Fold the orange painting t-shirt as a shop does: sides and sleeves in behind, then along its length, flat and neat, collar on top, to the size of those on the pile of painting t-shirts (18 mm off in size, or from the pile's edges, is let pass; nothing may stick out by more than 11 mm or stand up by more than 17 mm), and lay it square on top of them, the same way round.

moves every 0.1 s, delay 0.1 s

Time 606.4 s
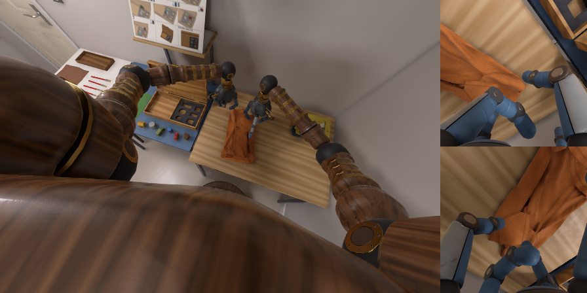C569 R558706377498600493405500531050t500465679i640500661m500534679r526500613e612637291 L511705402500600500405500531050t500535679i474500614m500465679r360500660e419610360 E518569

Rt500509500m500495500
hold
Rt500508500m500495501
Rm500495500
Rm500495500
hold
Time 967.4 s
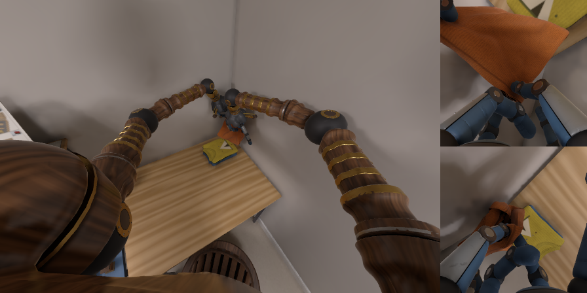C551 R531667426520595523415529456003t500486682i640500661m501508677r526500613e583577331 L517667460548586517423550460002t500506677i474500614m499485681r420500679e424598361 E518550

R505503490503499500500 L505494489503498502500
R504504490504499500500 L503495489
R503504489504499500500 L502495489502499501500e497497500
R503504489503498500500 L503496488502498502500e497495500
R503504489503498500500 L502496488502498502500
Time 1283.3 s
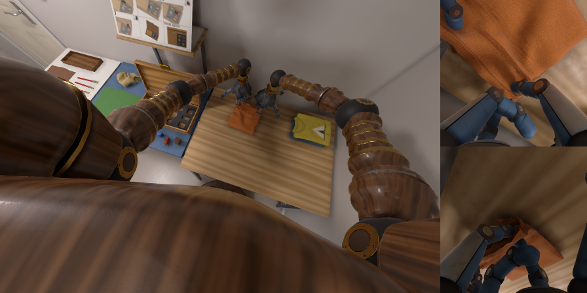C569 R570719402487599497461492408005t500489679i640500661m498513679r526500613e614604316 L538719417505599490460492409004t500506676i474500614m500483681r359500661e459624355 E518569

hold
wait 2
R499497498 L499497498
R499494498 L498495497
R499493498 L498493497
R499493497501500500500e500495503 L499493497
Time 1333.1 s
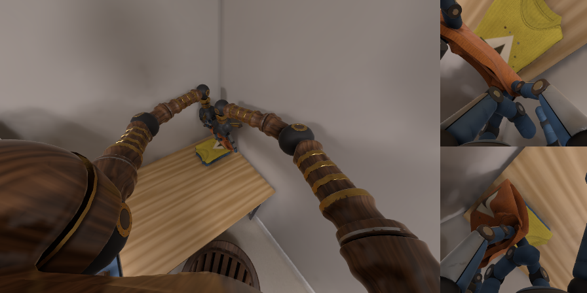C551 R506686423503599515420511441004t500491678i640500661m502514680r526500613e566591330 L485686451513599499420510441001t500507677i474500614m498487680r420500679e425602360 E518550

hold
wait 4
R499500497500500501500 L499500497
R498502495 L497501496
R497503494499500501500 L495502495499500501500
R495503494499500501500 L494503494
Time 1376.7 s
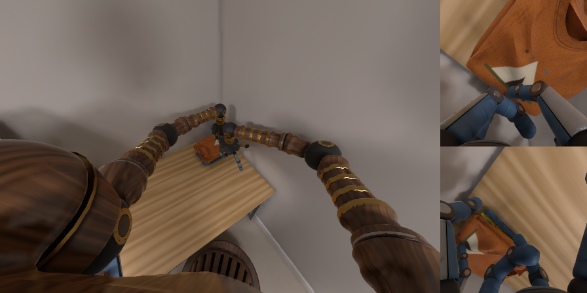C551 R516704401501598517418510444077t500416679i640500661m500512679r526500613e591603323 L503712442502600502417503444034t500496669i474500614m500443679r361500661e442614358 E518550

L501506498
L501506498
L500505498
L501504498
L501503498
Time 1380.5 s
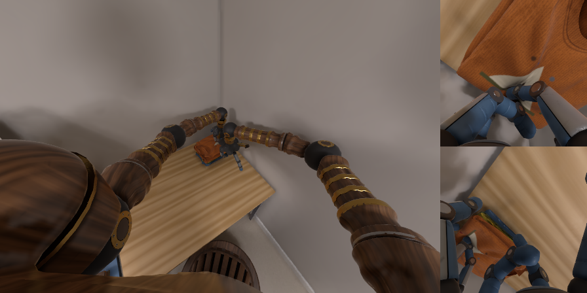C551 R516704401501598517418510444077t500416679i640500661m500512679r526500613e591603323 L503720443500600500417500444027t500495668i474500614m500448681r361500661e451616358 E518550

Lm500507501
Lm500508500
Lm500509499
Lm500509498
Lm500510498
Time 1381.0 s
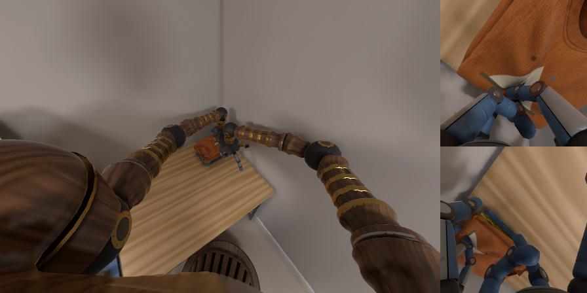C551 R516704401501598517418510444077t500416679i640500661m500512679r526500613e591603323 L503720443500600500417500444018t500495668i474500614m500458681r361500661e451616358 E518550

Lm500511497
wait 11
L500500497
L500499497
L500499498
L500498498
hold
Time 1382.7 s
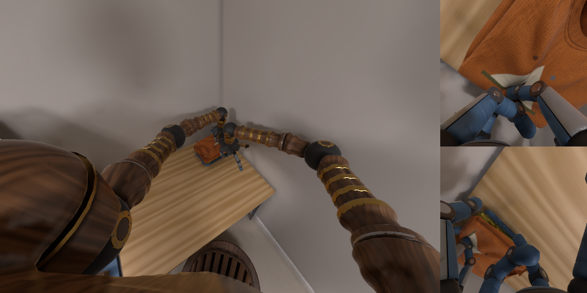C551 R516704401501598517418510444077t500416679i640500661m500512679r526500613e591603323 L503720443500600500417500444014t500496669i474500614m500462681r361500661e450616358 E518550

hold
hold
Lm500505500
hold
hold
hold
hold
Lm500505499
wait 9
L500499497501500500500e506497501
L499499497501500498500e500499501
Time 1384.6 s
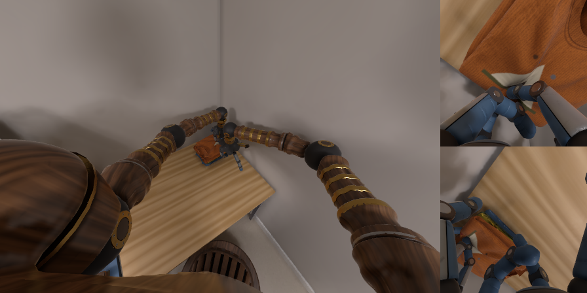C551 R516704401501598517418510444077t500416679i640500661m500512679r526500613e591603323 L503719443500600500417500444013t500496669i474500614m500464682r361500661e450616358 E518550

L499500497502500497500e496502499
L500500497502500496500m500504499
L500499498503500496500m500504500
L500499498503500496500m500504500
L500499498502500497500m500504500
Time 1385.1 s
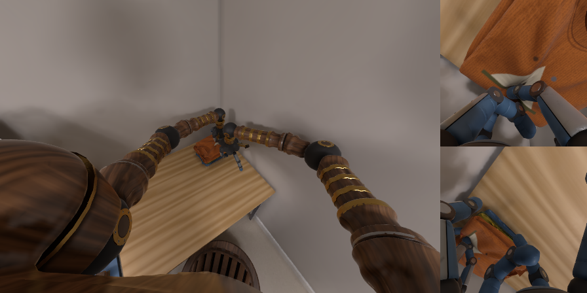C551 R516704401501598517418510444077t500416679i640500661m500512679r526500613e591604323 L504720443506600504418507444011t500496669i474500614m500466682r361500661e443618357 E518550

L501499498502500498500
hold
L500499497500500499500
hold
L501499498m500503500
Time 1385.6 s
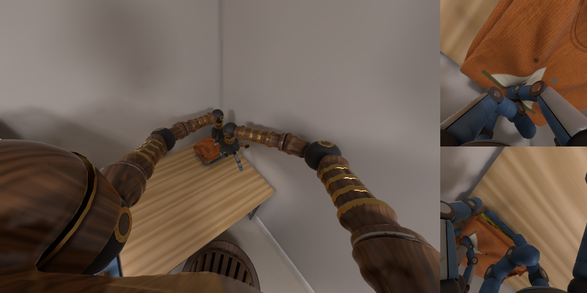C551 R516704401501598517418510444077t500416679i640500661m500512679r526500613e591604323 L503720443510599507418512444009t500496669i474500614m500468683r361500661e439619356 E518550

hold
Lm500504500
hold
hold
Lm500504499
Lm500504500
hold
hold
Lm500504499
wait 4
Lm500504499
hold
Lm500505500
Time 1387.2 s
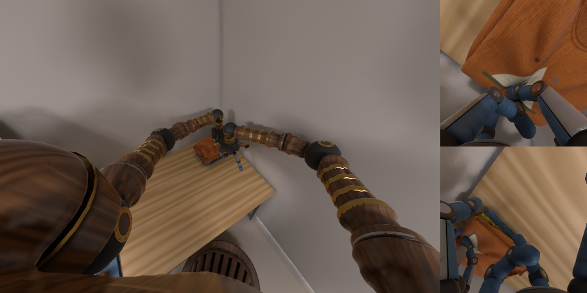C551 R516704401501598517418510444077t500416679i640500661m500512679r526500613e591604323 L504720443510599507418512444006t500496669i474500614m499470684r361500661e438619356 E518550

hold
hold
hold
hold
Lm500504499
hold
Lm500505499
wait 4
Lm500505499
hold
hold
hold
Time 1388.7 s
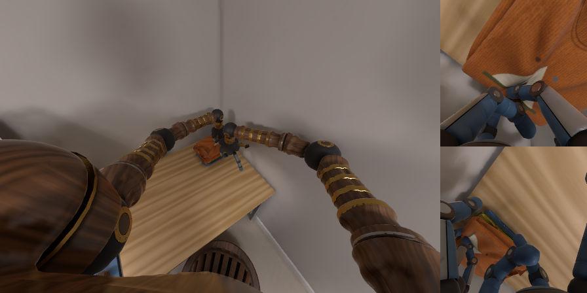C551 R516704401501598517418510444077t500416679i640500661m500512679r526500613e591604323 L504719443510599507418513444004t500496669i474500614m499473686r361500661e438619356 E518550

L499501498
hold
hold
hold
hold
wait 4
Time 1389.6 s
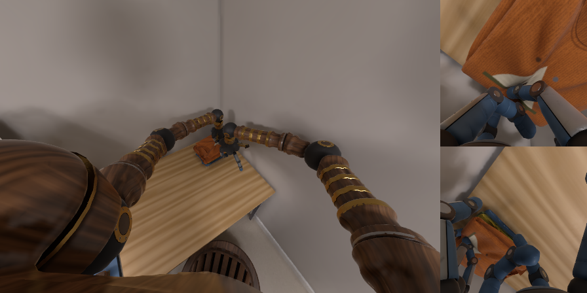C551 R516704401501598517418510444077t500416679i640500661m500512679r526500613e591604323 L504719443510599507418512444003t500496669i474500614m500473686r361500661e438619356 E518550

hold
hold
hold
hold
hold
Lm500504499
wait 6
L500500498
L500499498
L501498499m500504499
L501497499
L501496498m500504499
hold
hold
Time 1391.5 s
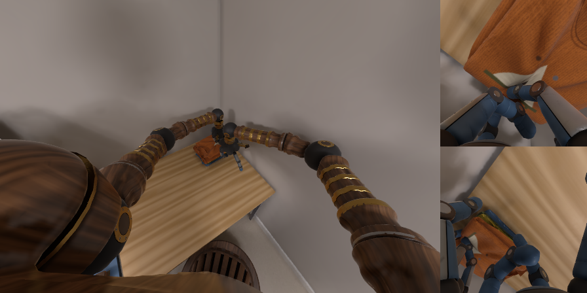C551 R516704401501598517418510444077t500416679i640500661m500512679r526500613e591604323 L504719443510599507418512444001t500496669i474500614m500476685r361500661e438619356 E518550

L500498499
hold
Lm500502500
hold
hold
Lm500502499
Lm500503499
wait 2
Lm500504499
hold
Lm500504499
Lm500504499
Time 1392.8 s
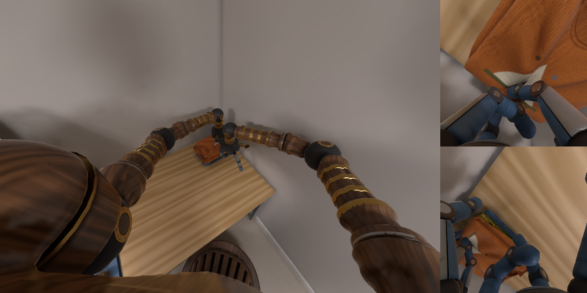C551 R516704401501598517418510444077t500416679i640500661m500512679r526500613e591604323 L504718443510599507418512444000t500496669i474500614m500478686r361500661e438619356 E518550

hold
Lm500505499
hold
L501498498
L501497498
L501497499
L502496499m500504499
L503496499
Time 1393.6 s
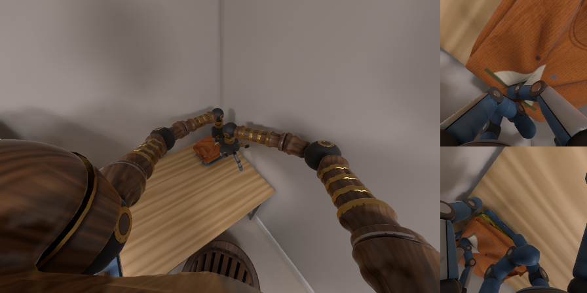C551 R516704401501598517418510444077t500416679i640500661m500512679r526500613e591604323 L504718443510599507418512444000t500497670i474500614m499480686r361500661e439618356 E518550

L503497500501500499500
L503498500
L502498499
L503497500
L503497500
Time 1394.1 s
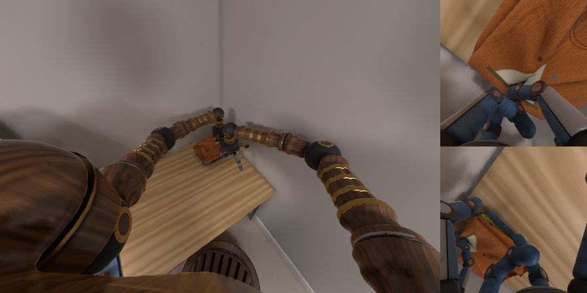C551 R516704401501598517418510444077t500416679i640500661m500512679r526500613e591604323 L505717444511599508418513444000t500497670i474500614m499481686r361500661e439618356 E518550

L504498499
L503498499
L502498499
L501499499
hold
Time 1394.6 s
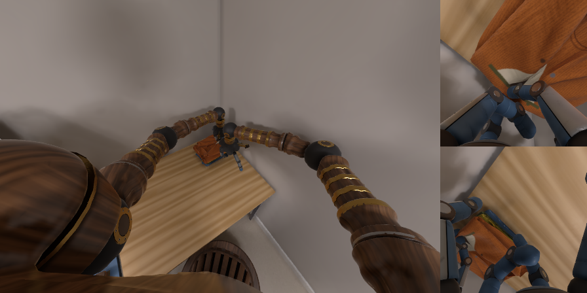C551 R516704401501598517418510444077t500416679i640500661m500512679r526500613e591604323 L507717445511599508418513444000t500497670i474500614m499481686r361500661e441618356 E518550

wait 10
L501498499
L502498499501500499500
L502498499
L502499499
hold
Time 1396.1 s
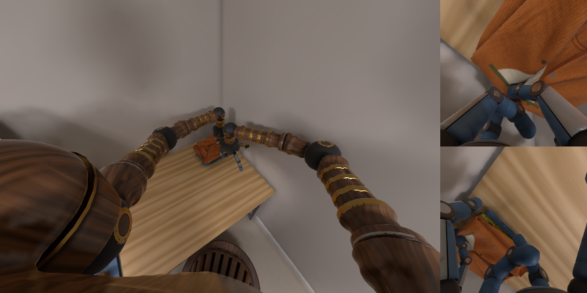C551 R516704401501598517418510444077t500416679i640500661m500512679r526500613e591604323 L507717445512599508418514444000t500497670i474500614m499481686r361500661e441618356 E518550

L503498500
L503498500
L503498500
L502499499501500499500
L502499499
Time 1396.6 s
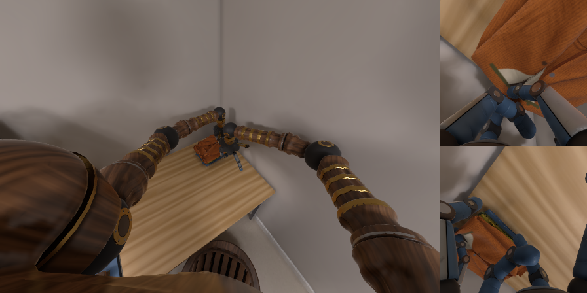C551 R516704401501598517418510444077t500416679i640500661m500512679r526500613e591604323 L508717446512599508418514444000t500497670i474500614m499481686r361500661e443618357 E518550

L502498499
hold
hold
hold
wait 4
L501499499501500499500
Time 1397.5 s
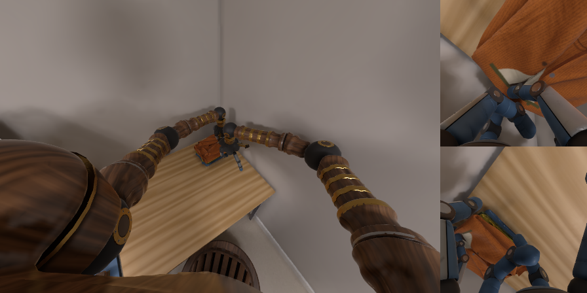C551 R516704401501598517418510444077t500416679i640500661m500512679r526500613e591604323 L509717446513599509419515444000t500497670i474500614m499481686r361500661e443618357 E518550

hold
L501499499501500498500
L502499499502500498500
L502499499502500498500
L502499499502500497500
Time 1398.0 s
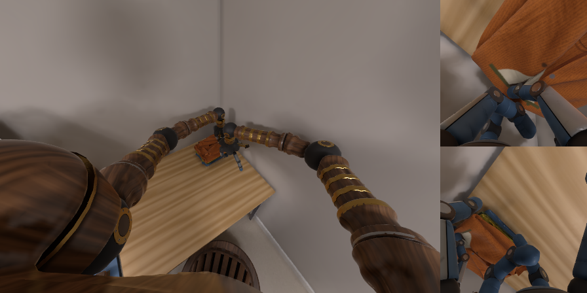C551 R516704401501598517418510444077t500416679i640500661m500512679r526500613e591604323 L510717447515598511419518444000t500497670i474500614m499481686r361500661e441619356 E518550

L501499499502500497500
L501499499502500497500
L502499499502500497500
L502500499502500498500
L502500499502500498500
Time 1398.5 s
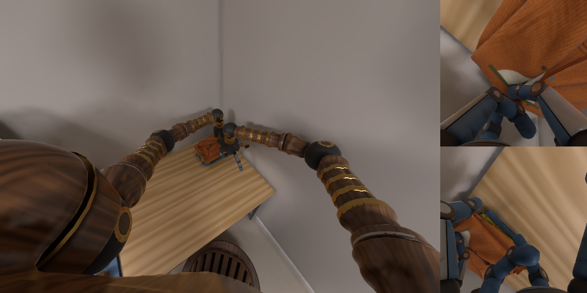C551 R516704401501598517418510444077t500416679i640500661m500512679r526500613e591604323 L511717447520597514420525445000t500497670i474500614m499481686r361500661e438621354 E518550

hold
hold
hold
Lm501495501
hold
Lm500495501
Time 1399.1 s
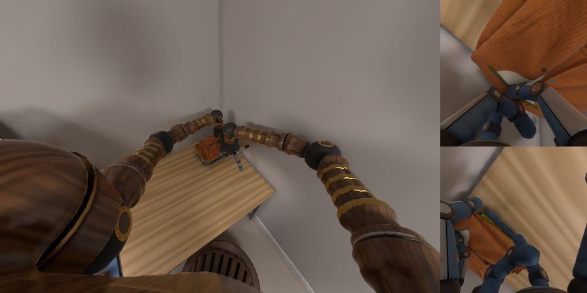C551 R516704401501598517418510444077t500416679i640500661m500512679r526500613e591604323 L511718448522596516421527446000t500497670i474500614m500480686r361500661e437622354 E518550

Lm500495501
Lm500495501
Lm500495501
Lm500495501
Lm500495500
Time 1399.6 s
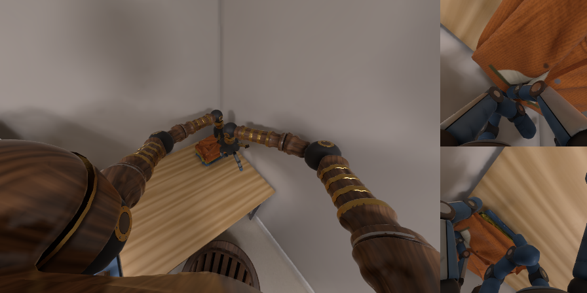C551 R516704401501598517418510444077t500416679i640500661m500512679r526500613e591604323 L511717448522596516421527446005t500496669i474500614m500472688r361500661e437622354 E518550

Lm500495500
Lm500495500
Lm500495500
Lm500495500
Lm500495500
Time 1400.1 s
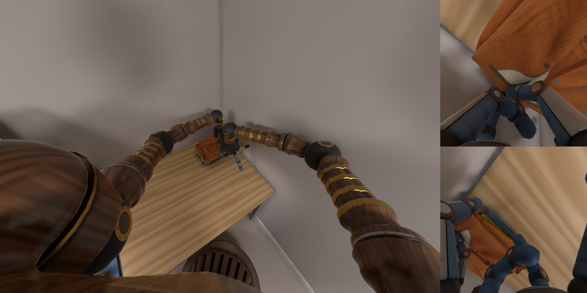C551 R516704401501598517418510444077t500416679i640500661m500512679r526500613e591604323 L511717448522596516421527446012t500496669i474500614m500465688r361500661e437622354 E518550

L500496498m500495500
L500492498m500495500
L500489498m500495500
L500487498499500501500m500495500e503491505
L499485498m500495499
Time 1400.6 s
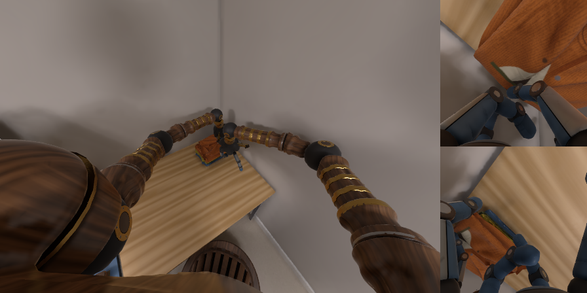C551 R516704401501598517418510444077t500416679i640500661m500512679r526500613e591604323 L511715448522596516421527446019t500496669i474500614m500458688r361500661e435621354 E518550

L498484498499500501500m500495499
L497483496499500501500m500495499
L494482494499500501500m500495499
L492483492499500502500m500495499
L490485492m500495499
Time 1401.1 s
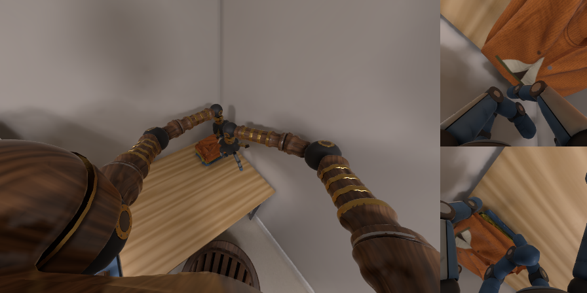C551 R516704401501598517418510444077t500416679i640500661m500512679r526500613e591603323 L509706446520597514420525445026t500496669i474500614m500451686r361500661e431618355 E518550

L490486492499500501500m500495499
L488488491498500502500m500496499
L489489490m500499499e492494501
L488490490499500501500m500501498
L487491490499500501500m500502498
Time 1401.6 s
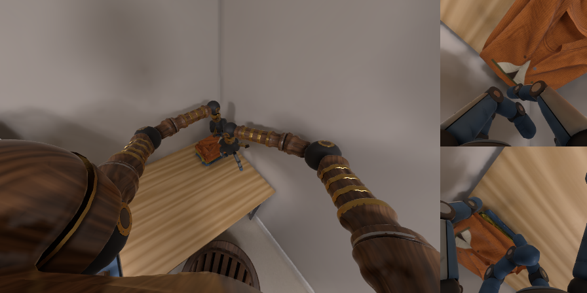C551 R516704401501598517418510444077t500416679i640500661m500512679r526500613e591603323 L503700442517598512420521444032t500496669i474500614m500445685r361500661e423616354 E518550

L487494489499501502500m500503498
L488495489m500504498
L488496490499500501500m500504498
L489497491498500501500m500504498
L491497492m500504498
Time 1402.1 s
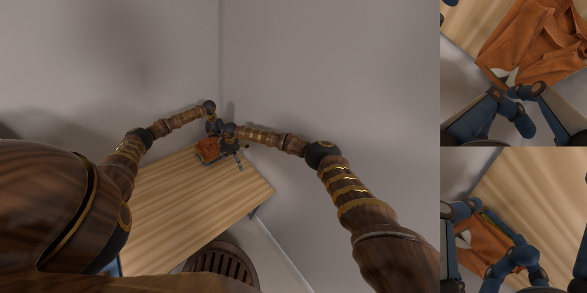C551 R516704401501598517418510444077t500416679i640500661m500512679r526500613e591603323 L495697437515598511419519445026t500496669i474500614m500450682r361500661e415616352 E518550

L494498493m500504498
hold
L500499498500500501500
hold
hold
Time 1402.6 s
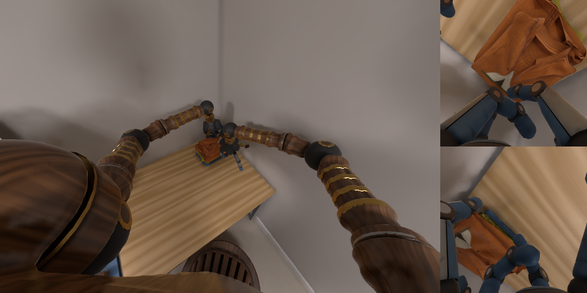C551 R516704401501598517418510444077t500416679i640500661m500512679r526500613e591603323 L492697435514598510419517445022t500496669i474500614m500455679r361500661e412616351 E518550

hold
Lt500509506i502500508m500493500r504500503
Lt500509503i504500510m500487502r510500507
Lt500509503i504500510r512500508
Lt500512505i504500510m500487502r512500507
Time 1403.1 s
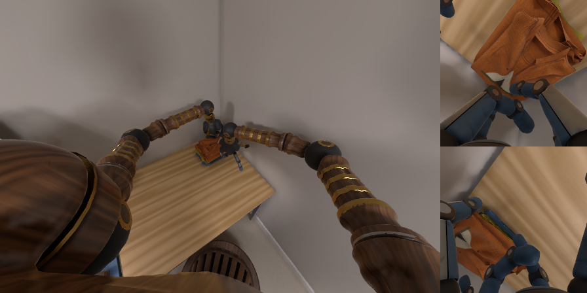C551 R516704401501598517418510444077t500416679i640500661m500512679r526500613e591603323 L492697435514599510419517445038t500504673i476500621m500447680r367500665e412616351 E518550

Lt500519508i505500510m500487501r512500507
Lt500519508i505500510m500487501r512500506
Lt500519507i506500510m500487501r512500506
Lt500520506i506500510m500487500r513500505
Lt500520505i506500509m500487500r513500505
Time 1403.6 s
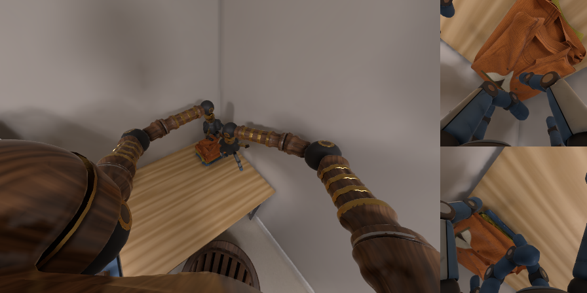C551 R516704401501598517418510444077t500416679i640500661m500512679r526500613e591603323 L492697435514599510419517445083t500531684i483500636m500428682r385500675e412616351 E518550

Lt500520504i507500509m500487499r513500504
Lt500520502i507500509m500487498r513500504
Lt500521501i508500509m500487498r513500503
L500498498t500521500i508500509m500487497r513500503
L498498497t500521499i508500508m500487497r513500502
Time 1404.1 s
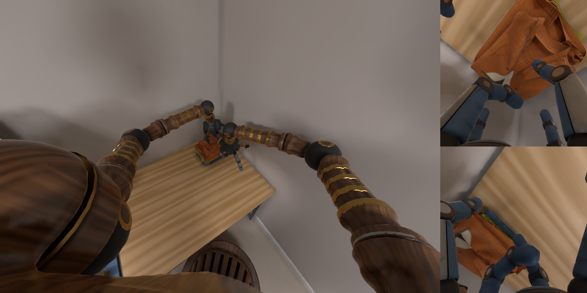C551 R516704401501598517418510444077t500416679i640500661m500512679r526500613e591603323 L492697435514599510419517445136t500564689i494500650m500408681r405500681e412616351 E518550

L495499496t500521498i509500508m500487497r513500502
L494499494t500521497i509500508m500487496r513500501
L493499493t500520496i509500508m500487496r513500501
L491499492t500520494i510500507m500487495r510500500e494499498
L491499492t500520493i510500507m500488495r507500499
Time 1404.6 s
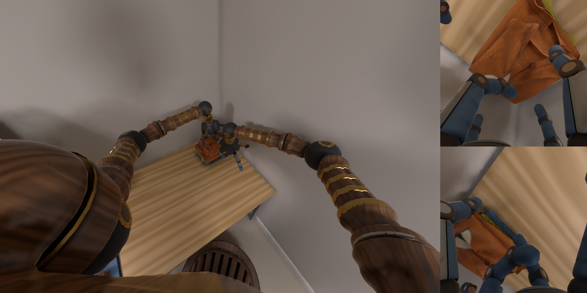C551 R516704401501598517418510444077t500416679i640500661m500512679r526500613e591603323 L489697433514598510419517445190t500597685i507500663m500388675r424500683e409617349 E518550

L490499492t500520492i510500507m500488494r505500499
L490499491t500519491i511500506m500488494r505500499
L489499491t500516491i511500506m500488493r505500499
L489499491t500513492i511500505m500489493
L490500492t500512492i510500504m500491495r504500499
